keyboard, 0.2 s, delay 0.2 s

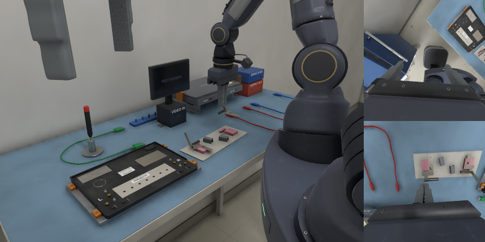R 127 330 899, 0 100 0, -65 0 -76, 2. L -80 44 269, 0 100 0, 21 0 98, 110. Base. Camera 435, -1 40 92, 100 2 0

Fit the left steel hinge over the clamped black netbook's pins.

R> a49 s50 q19 x2
